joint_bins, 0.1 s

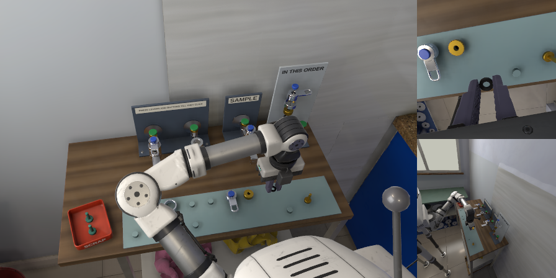R joints -33 113 67 120 58 96 92, 537 -205 106, 0 0 -100, -10 -99 0, 18. Torso joints 621. Base. Camera 115 164 924, 60 -24 -76, -34 -94 3

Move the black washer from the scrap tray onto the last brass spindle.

144 125 132 121 133 130 123 35 128 128 128 128
